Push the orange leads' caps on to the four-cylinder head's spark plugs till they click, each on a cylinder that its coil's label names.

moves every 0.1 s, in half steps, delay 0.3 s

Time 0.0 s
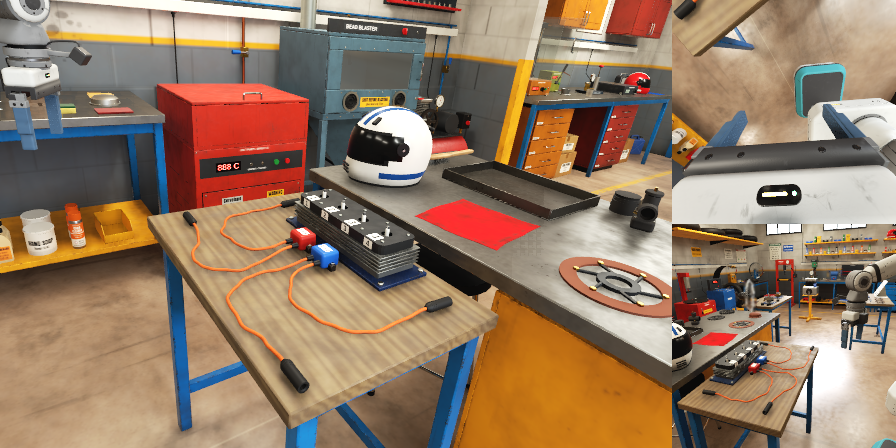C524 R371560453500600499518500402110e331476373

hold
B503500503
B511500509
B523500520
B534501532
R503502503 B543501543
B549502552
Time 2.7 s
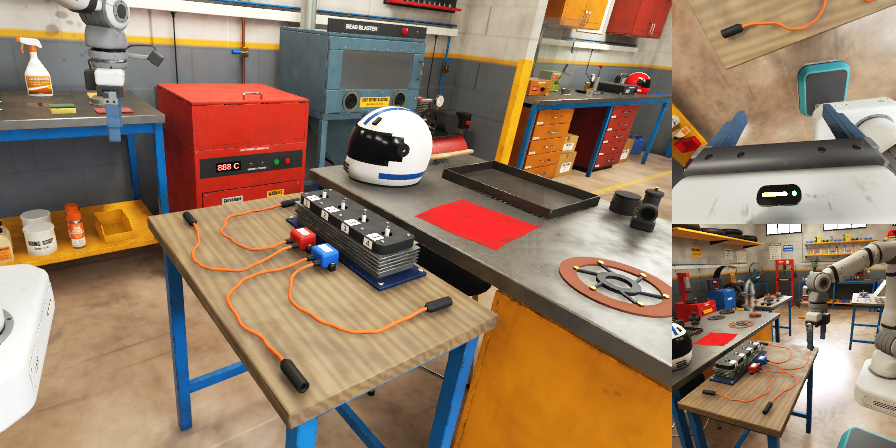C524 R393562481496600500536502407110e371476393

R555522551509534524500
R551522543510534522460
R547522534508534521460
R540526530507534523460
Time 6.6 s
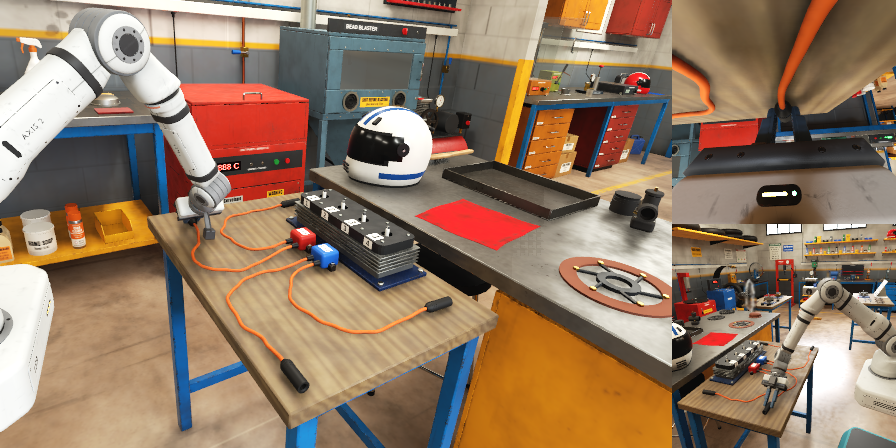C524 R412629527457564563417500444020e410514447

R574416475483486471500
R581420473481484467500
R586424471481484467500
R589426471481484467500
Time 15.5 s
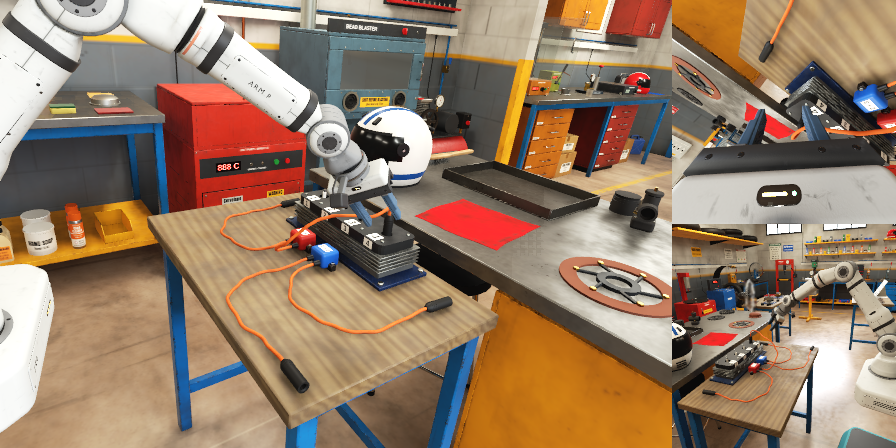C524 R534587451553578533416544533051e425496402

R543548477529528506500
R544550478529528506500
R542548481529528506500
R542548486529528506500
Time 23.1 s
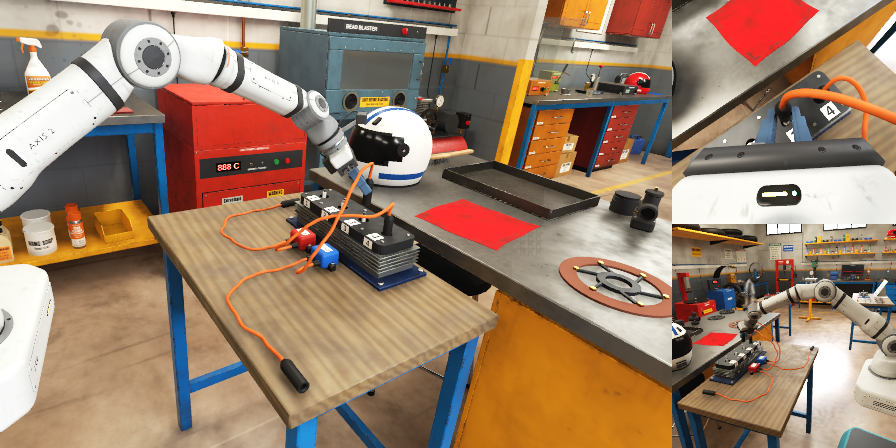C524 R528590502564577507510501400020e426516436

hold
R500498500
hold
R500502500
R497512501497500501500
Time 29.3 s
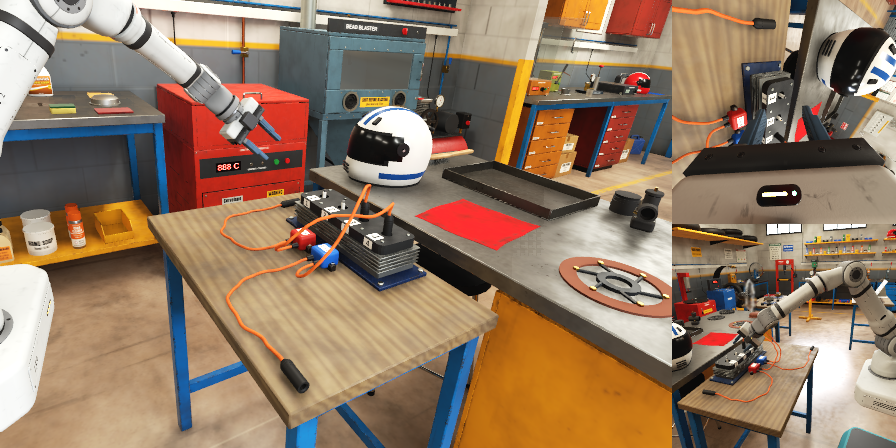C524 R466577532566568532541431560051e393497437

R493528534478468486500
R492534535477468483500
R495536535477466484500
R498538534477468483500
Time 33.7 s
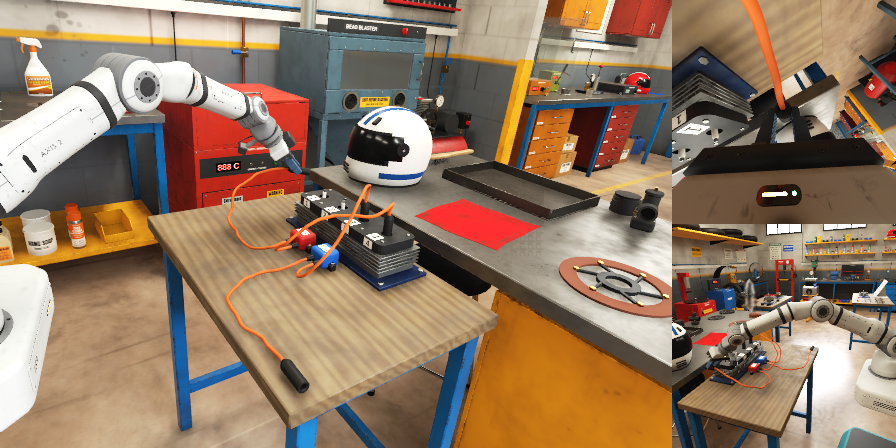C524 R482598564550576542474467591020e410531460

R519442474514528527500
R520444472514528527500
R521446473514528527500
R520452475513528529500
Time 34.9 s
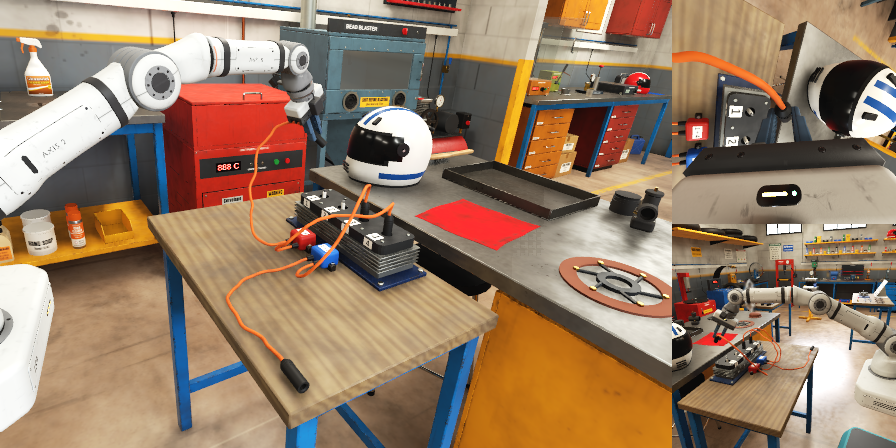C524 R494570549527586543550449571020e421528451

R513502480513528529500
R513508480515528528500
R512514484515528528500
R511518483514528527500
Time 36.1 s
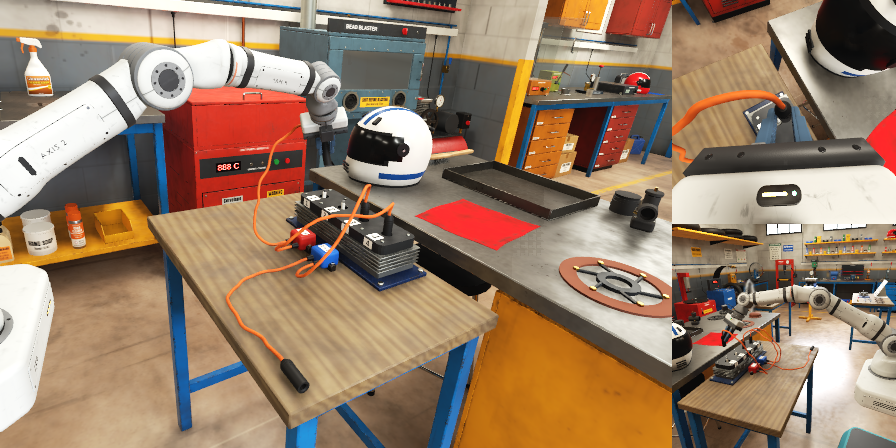C524 R501579539508581557597481513020e429525441

R502546497508518517500
R499534497
R498518499
R500506500500500500500
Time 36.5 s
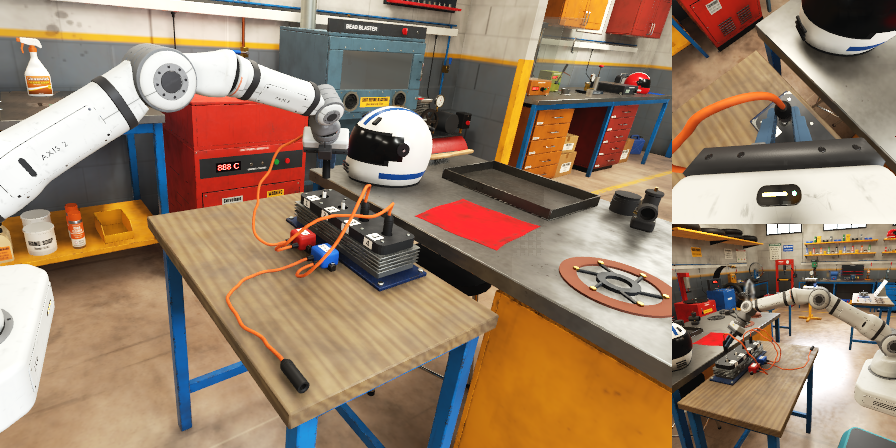C524 R502588538505577563600498495020e431525439

hold
hold
hold
R498508499
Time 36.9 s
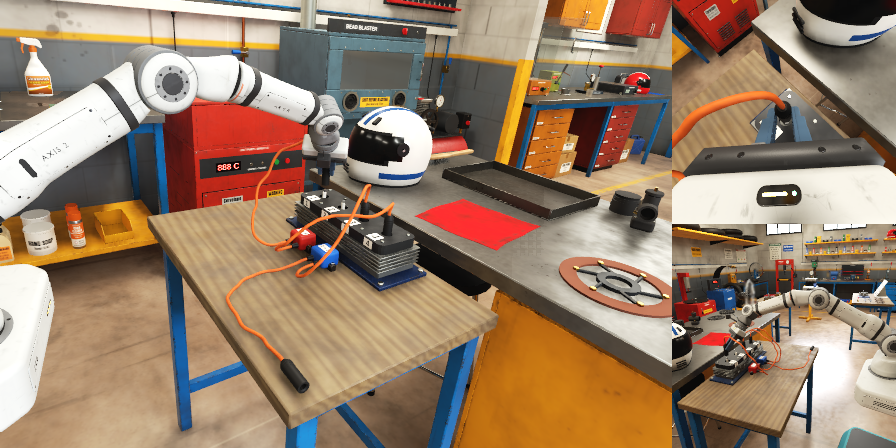C524 R502592538505577564600500493020e432526439

R498520499501500503500
R498530499
R500532500
R497534501
R497538501
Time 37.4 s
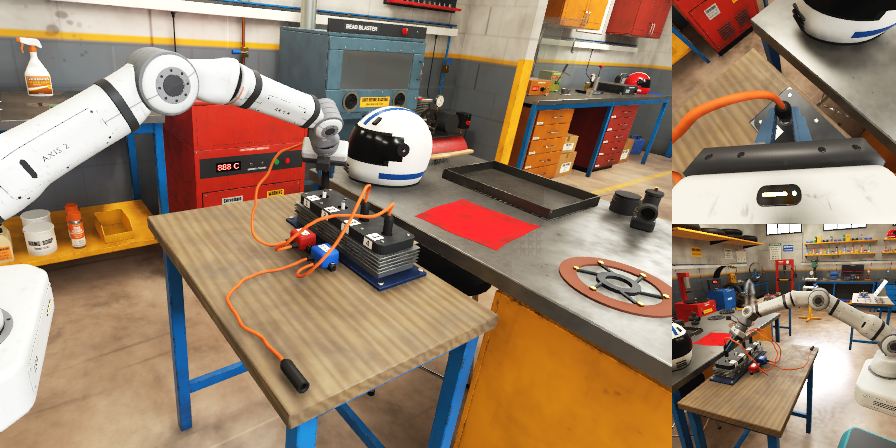C524 R502594538504577564600501493020e432526439

R498540499
R498540499
R498540499
R497542501
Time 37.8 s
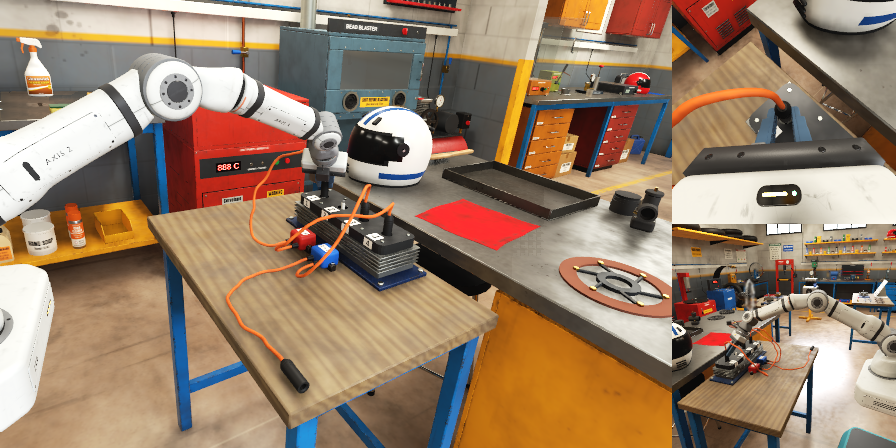C524 R502601538504576564600501493020e433529440

R497536501
R498524499
R498512499
R498500499
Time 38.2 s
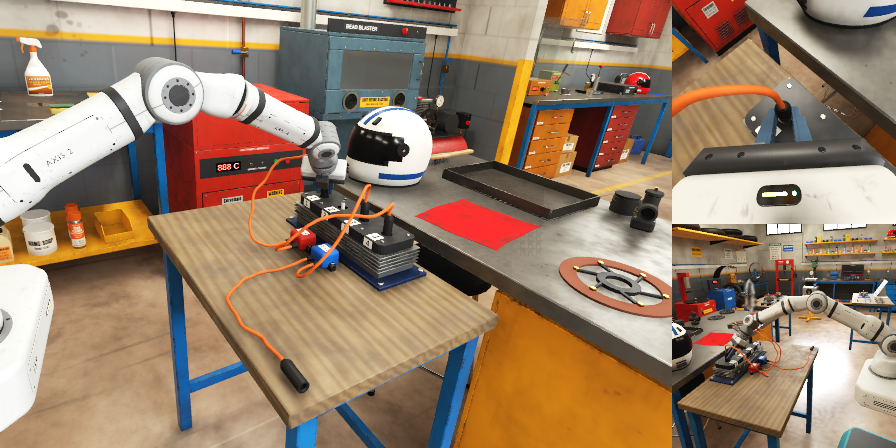C524 R502605538505575566600500492020e434530440

R498496499
hold
hold
R498496499500500500515
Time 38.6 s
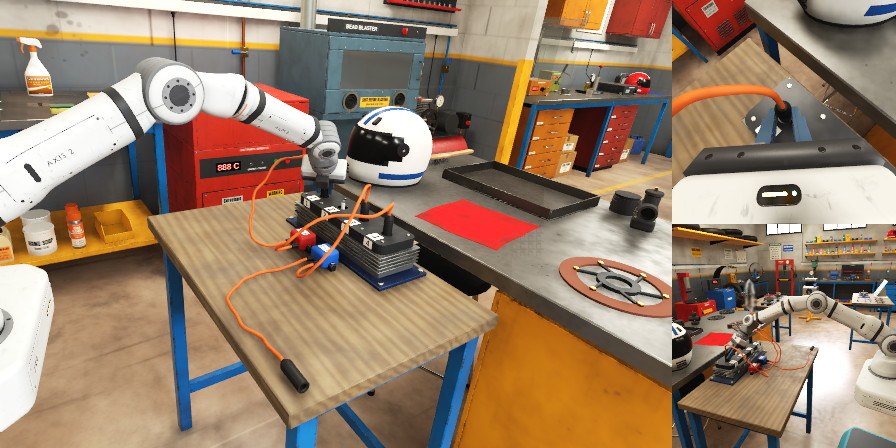C524 R502605538504576565600501492020e434530440

hold
hold
hold
R498492492500500500516
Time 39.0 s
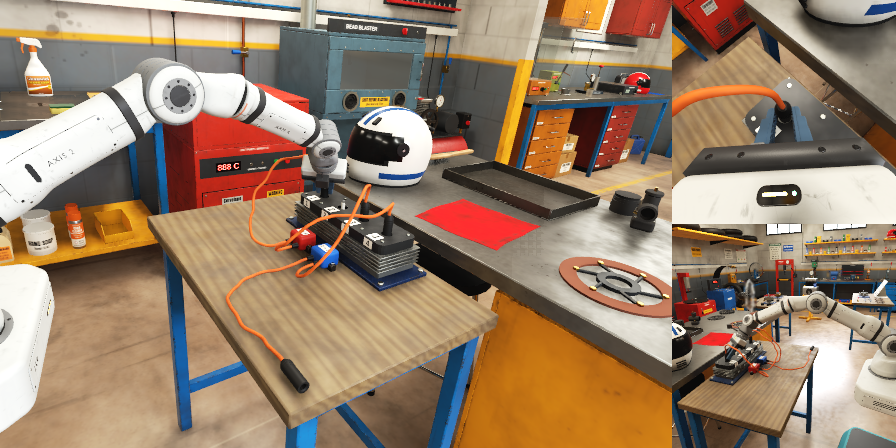C524 R502605538504576564600501493026e434530440

R497476479
R496460457494498499500
R493456432486496496500
R491460409477492495500
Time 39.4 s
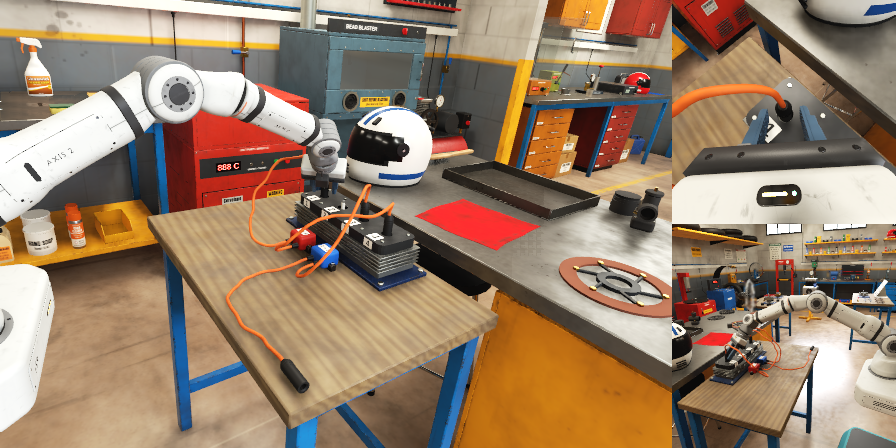C524 R502604537504576564600501493049e434530440

R488464394469490493500
R486468386464488489500
R483472383462488488500
R481476380461488490500
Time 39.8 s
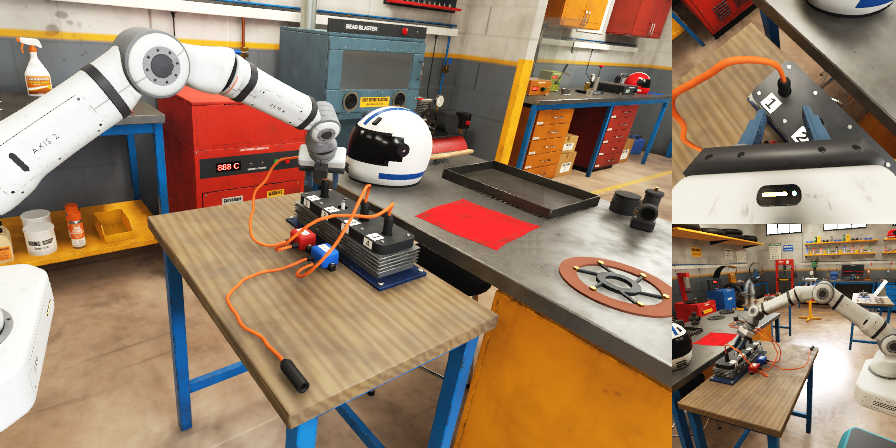C524 R500595523504583556600498496051e431519434

R482480378461486490500
R479482379461486490500
R479486379461488490500
R477492378461488490500
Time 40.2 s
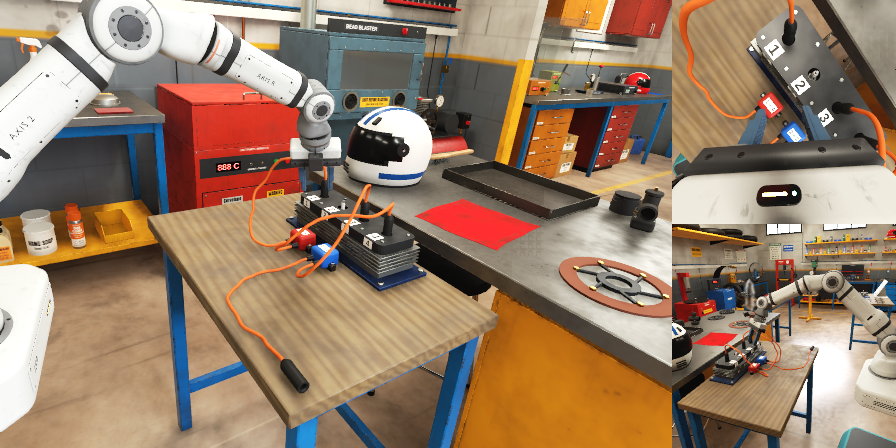C524 R497590499507594535599491506051e424506425

R481498380461488490500
R481506382460486489500
R482512385460486489500
R484520386461488490500
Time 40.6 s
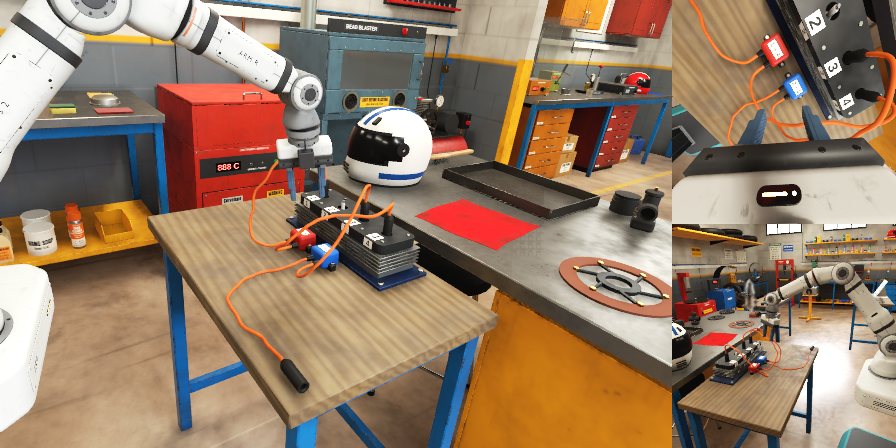C524 R493588475511599511598487518051e417497418

R486526386461488490500
R488534387461488490500
R493542387460486489500
R494546388461488490500
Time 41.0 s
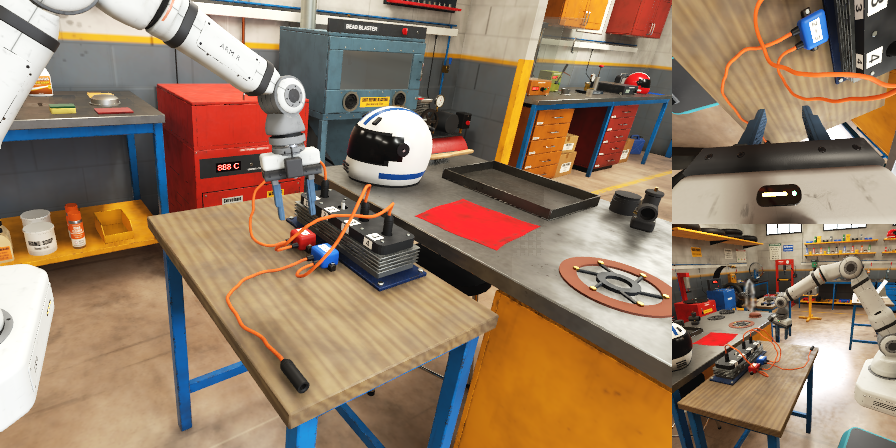C524 R489590453518598487594486530051e411491412

R498550390461488490500
R501552392462488488500
R506556393462486488500
R509556395462486488500
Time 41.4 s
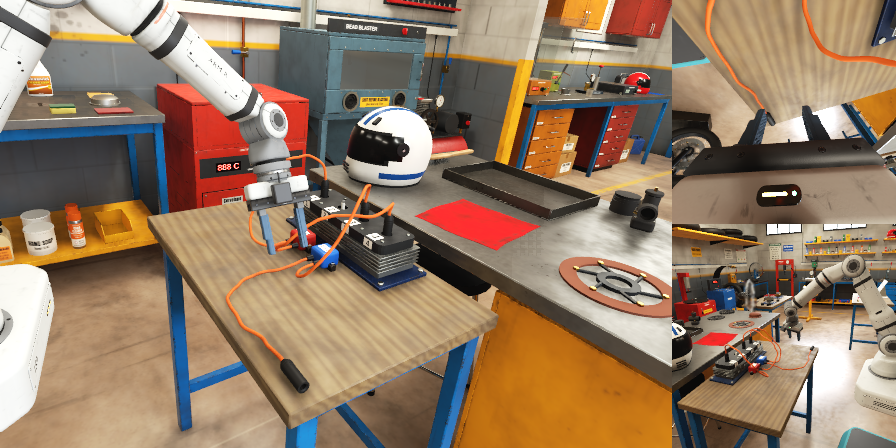C524 R487599430527590465591489541051e410490409

R510556400461486490500
R512550413466488491500
R511544429474492493500
R509532451483494494500
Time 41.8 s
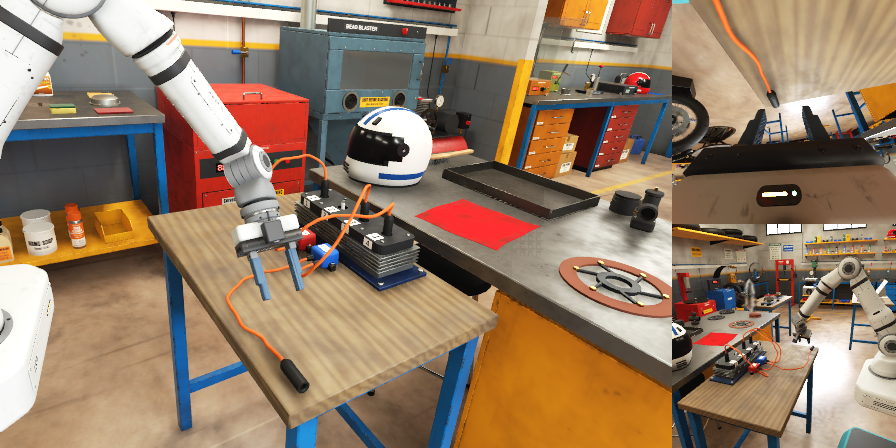C524 R489609409537576447586494551051e415492409

R505518473
R502508489
R500502496498500499500
hold
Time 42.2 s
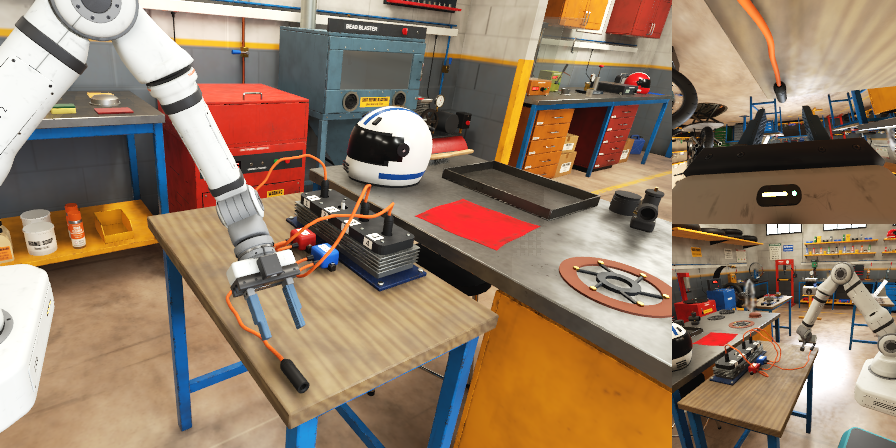C524 R491617397543565438582500557051e423498411

hold
hold
R512516481
R520536463500502500492
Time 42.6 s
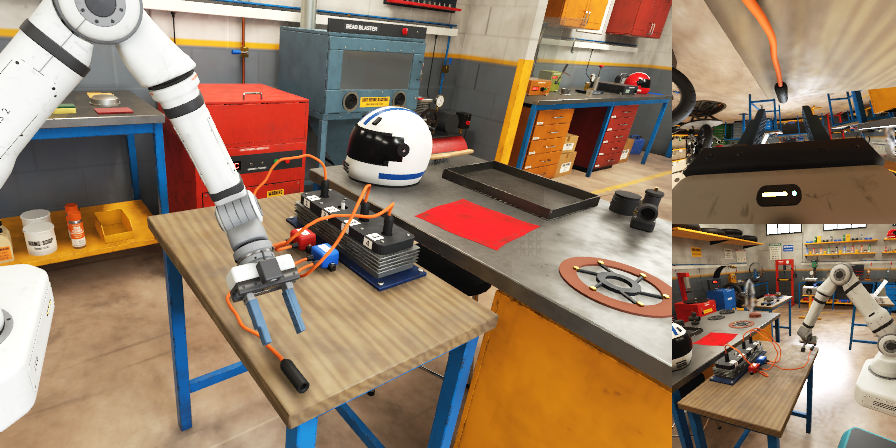C524 R491618396544564437582500557051e424499411

R524552458
R517552468500502500483
R508538484500500500500
R504522493500500500465
R500508500
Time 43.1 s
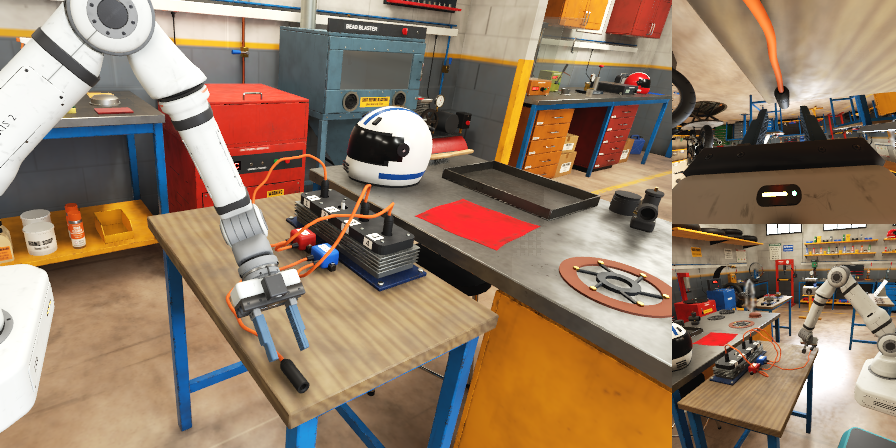C524 R494624390543564437583500556043e430503409

R500504500
hold
hold
R499478506504502500500
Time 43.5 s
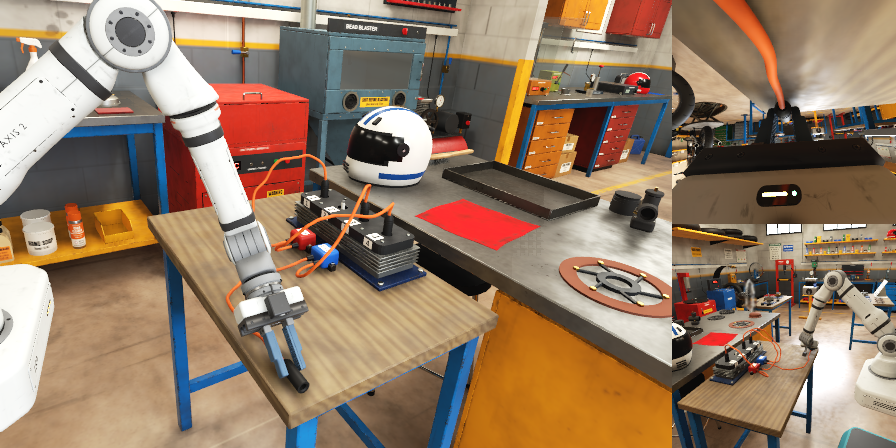C524 R495629388543564436583500556021e434507410

R499450516507504500500
R502422534517512499500
R503414552525518497500
R505412564532522498500
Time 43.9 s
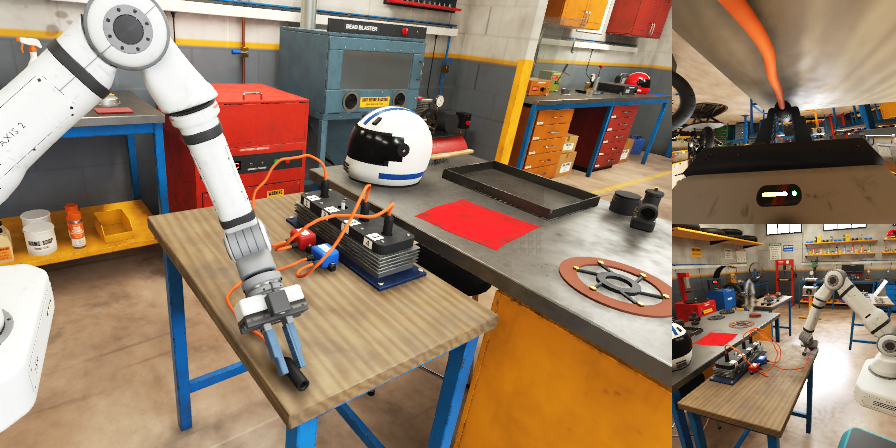C524 R495627389542565437583499555020e433506409

R503414570533522497500
R505414576533522497500
R507416580534522498500
R508420582533522500500
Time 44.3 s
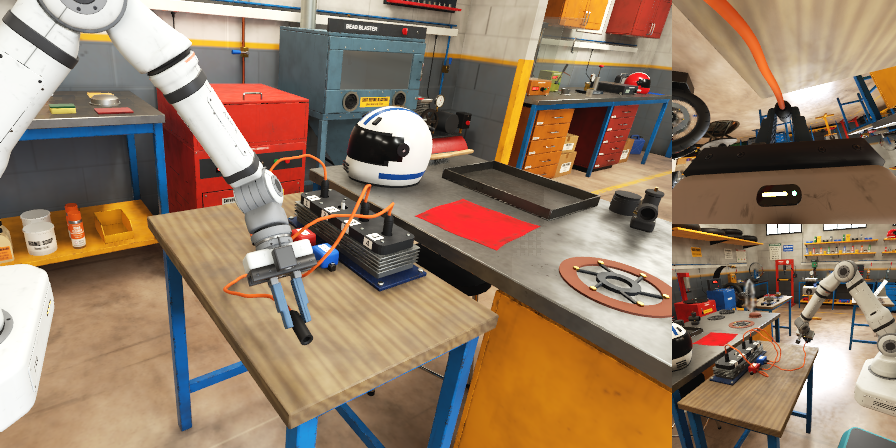C524 R496610399536575444589489544020e422496406

R508422585534522498500
R508424590534520498500
R509426591536520499500
R508434592536520499500
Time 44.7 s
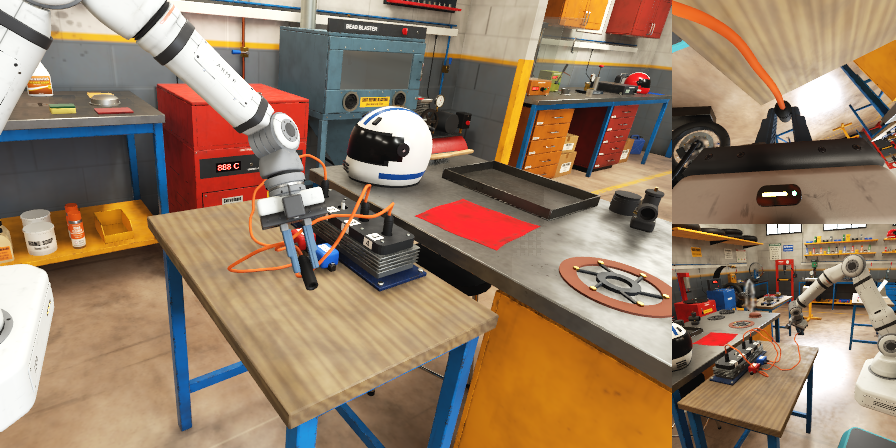C524 R497594415530585457594480526020e413490404

R511442596536520499500
R511450599536518499500
R513458600536518499500
R514468603537518497500
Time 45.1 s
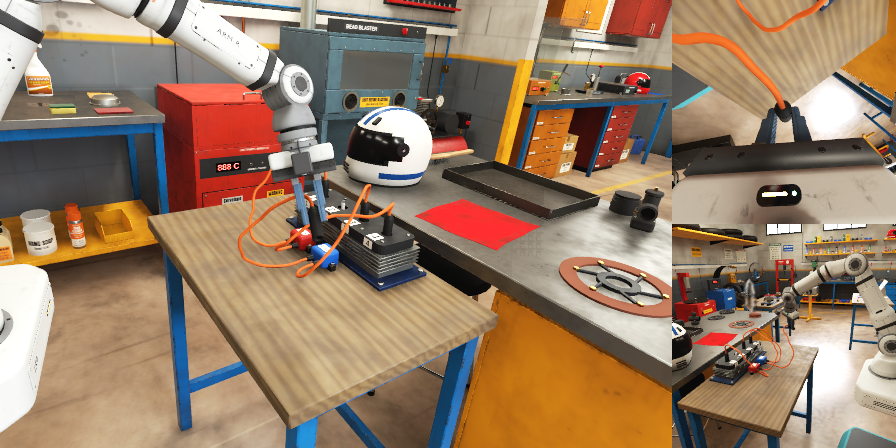C524 R499580434527593475596474507020e410488405

R513478607537518497500
R516488611537518497500
R518498615536518499500
R520508616538516500500
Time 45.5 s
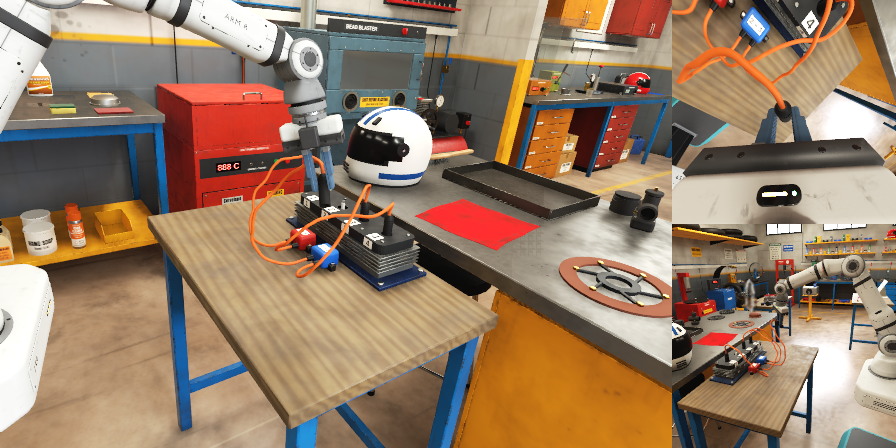C524 R502572454526596495596473488020e411490408

R520518616539516498500
R521528614537516497500
R521534614536516499500
R522540613538516500500
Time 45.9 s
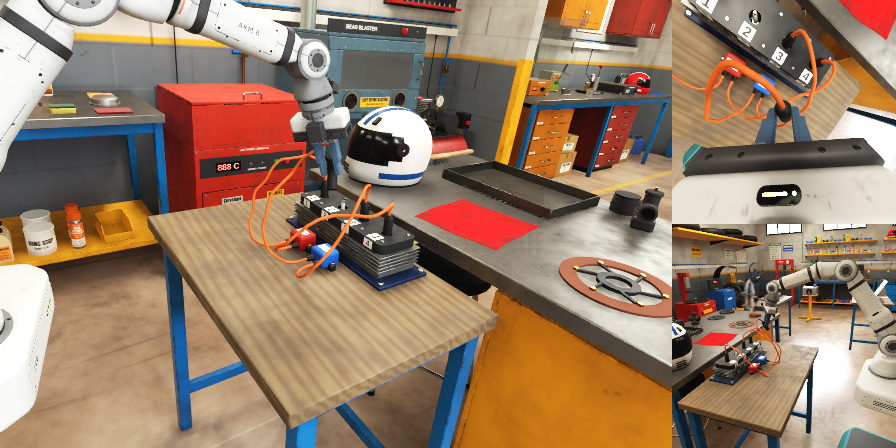C524 R506572477527595515593478470020e415494414

R522546608538516500500
R521552603539516498500
R518552596536516499500
R516548576531512500500
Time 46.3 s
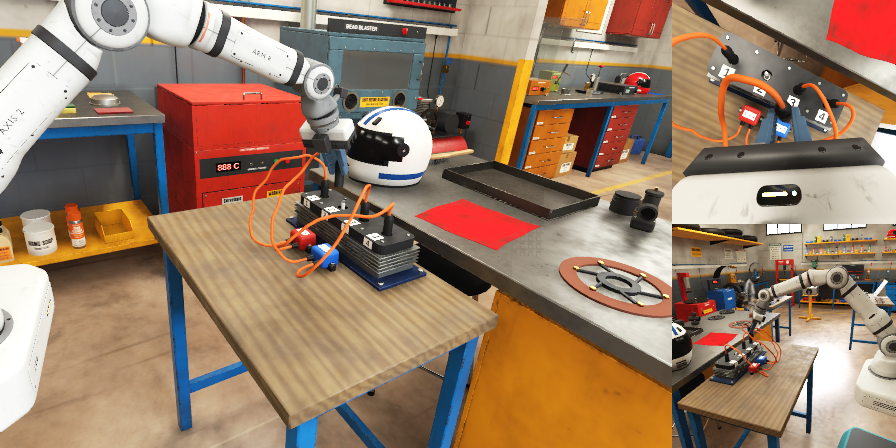C524 R510579499531589535588487455020e421502422

R512540557523508500500
R506528532514506500500
R502514515
hold
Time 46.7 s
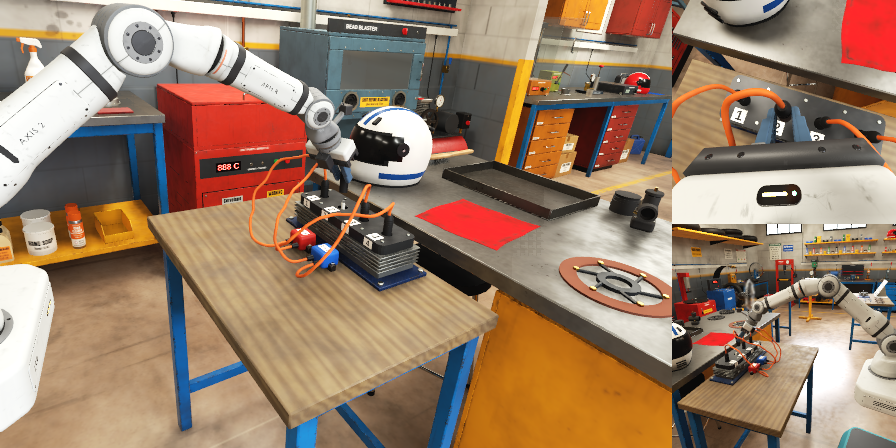C524 R514589517535579550584498445020e426511430

hold
hold
hold
hold
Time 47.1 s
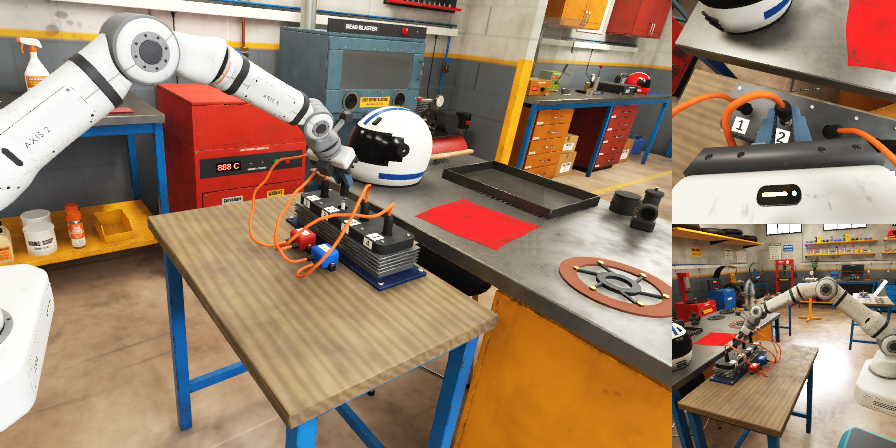C524 R515592520536577553583500444020e427514432

R500508500
R498518499502500501500
R498528499
R501530498
R500536500
R500540500
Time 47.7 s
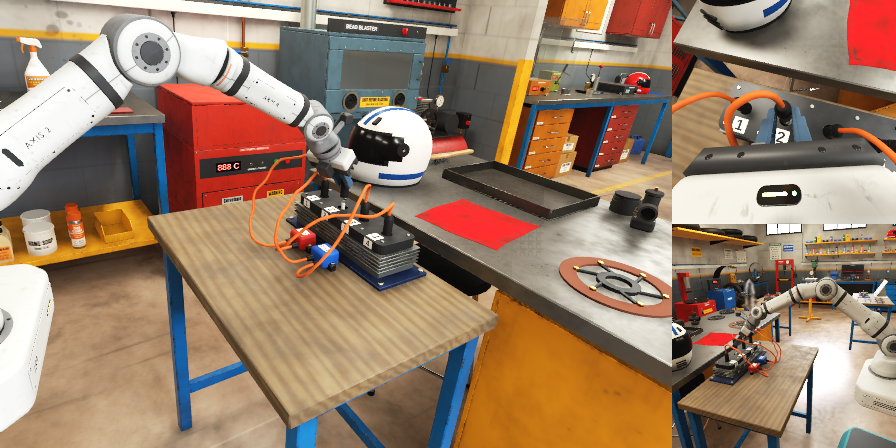C524 R515594520536577553583500444020e428515432

R498542499
R498540499
R500540500
R500540500
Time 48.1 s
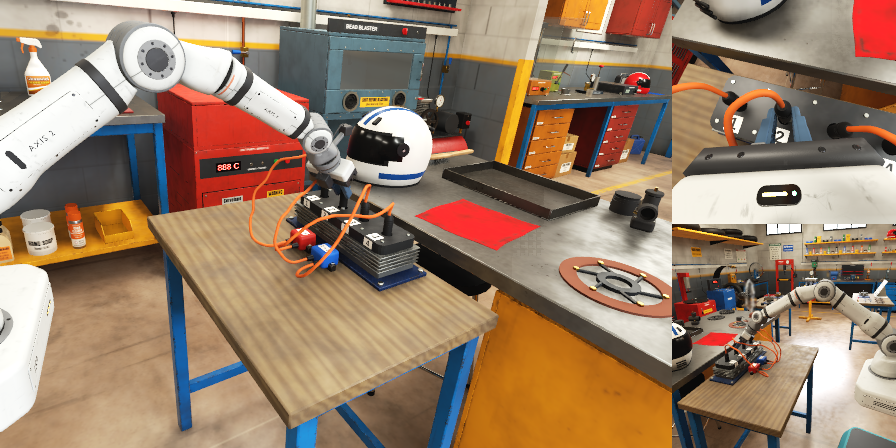C524 R515601520536577554583501444020e429517433

R500536500
hold
R500512500
R500498500
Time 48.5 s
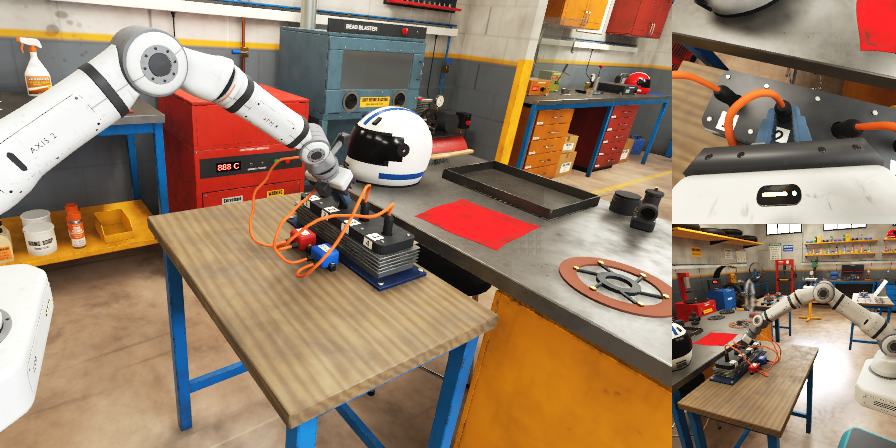C524 R515605520536576554583501444020e430519434

R500496500
hold
hold
R500496500500500500515
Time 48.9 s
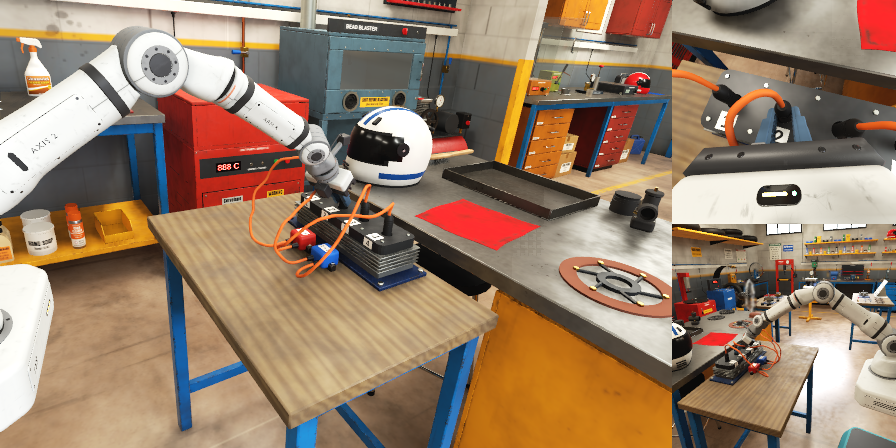C524 R515605520536576554583501444020e430518434

hold
hold
hold
R494492494500500500516
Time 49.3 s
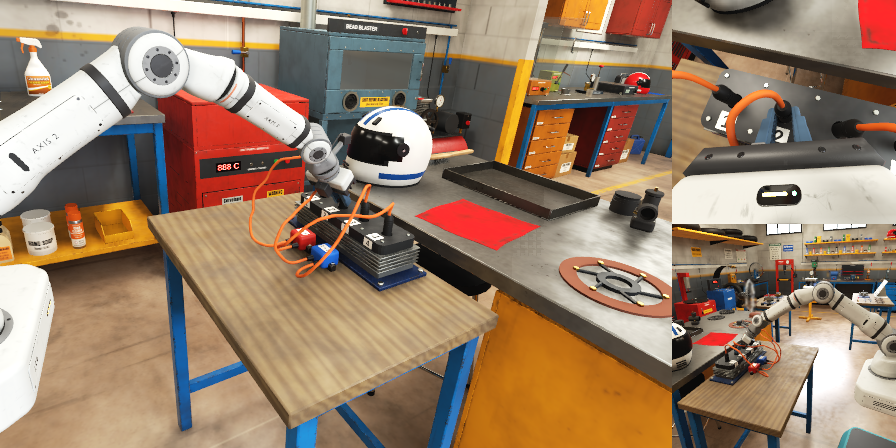C524 R515605520536577553583501444022e430519434

R487476483
R478450467
R469428455
R465410450
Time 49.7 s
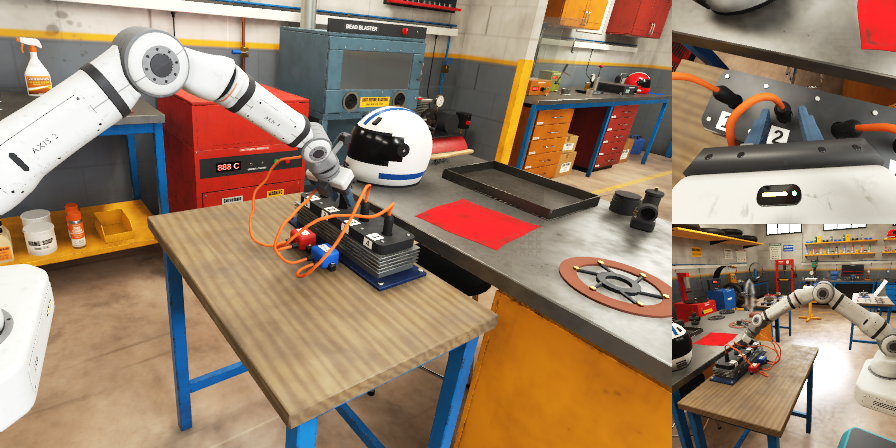C524 R515604520536577553583501444044e430518434

R466400453
R473394460
R479392466
R484398473
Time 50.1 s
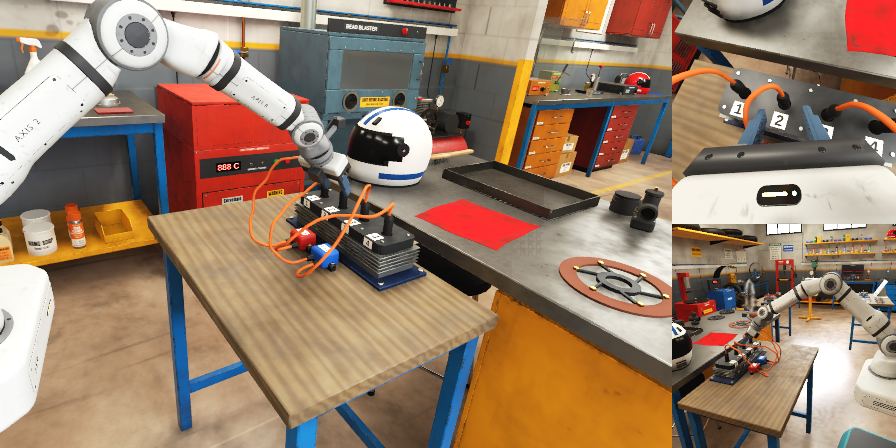C524 R509592512536576554583501444051e423507427

R489416484
R494446491
R498474499
hold
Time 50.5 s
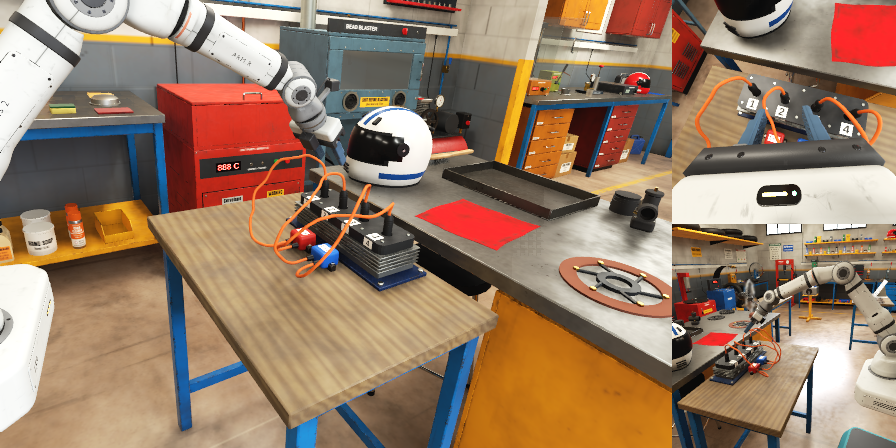C524 R505571505536576554583501444051e415496418

R499500502
hold
hold
hold
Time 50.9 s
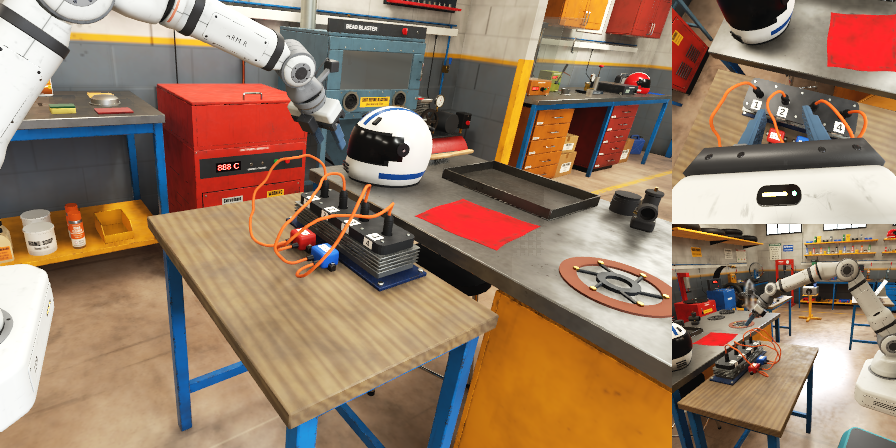C524 R504563504536577553583501444051e413494416

hold
hold
hold
hold
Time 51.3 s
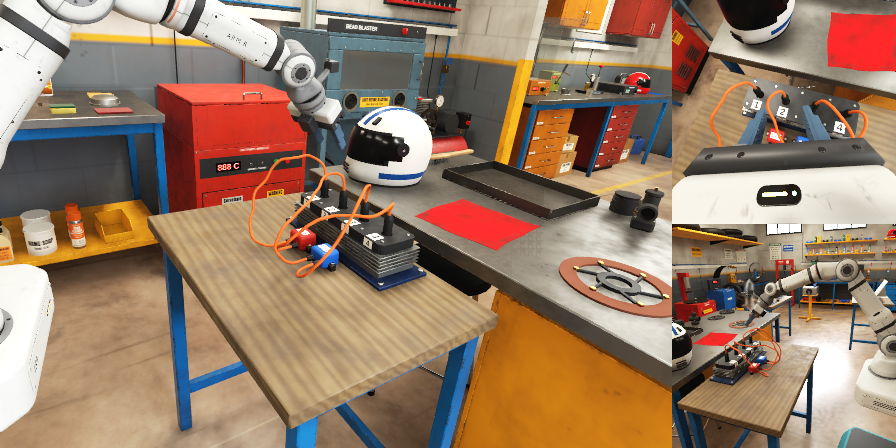C524 R504564504536577553583501444051e413494416

hold
hold
hold
